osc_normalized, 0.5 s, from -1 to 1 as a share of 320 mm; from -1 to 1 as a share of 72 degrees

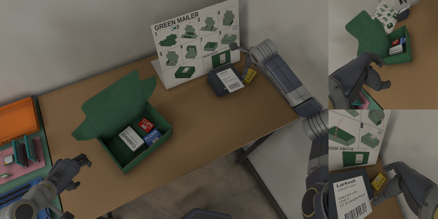R 581 -546 114, -1 0 -100, 55 -84 -1, 96, tips 15 -11 123, 24 105 124, 6 106 125, -10 41 66, -22 39 60. L 554 251 138, 11 -16 -98, -55 81 -19, 53, tips 15 -13 124, 24 -81 125, 6 -81 125, -10 -40 66, -21 -39 60. Base. Camera 268 109 883, 39 -26 -88, -56 -83 -1

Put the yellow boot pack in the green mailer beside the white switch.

[-0.009, -0.157, -0.222, 0.003, -0.008, -0.175, -1.00, 0.000, 0.000, 0.000, 0.000, 0.000, 0.000, 0.000, 0.000, 0.000, 0.000, 0.000, 0.000, 0.000, 0.000, 0.000, 0.000, 0.000, 0.000, 0.000, 0.000, 0.000, -0.10, 0.000, 0.000, 0.000, 0.000, 0.000, 0.000, 0.000, 0.000, 0.000, 0.000, 0.000, 0.000, 0.000, 0.000, 0.000, 0.000, 0.000, 0.000]
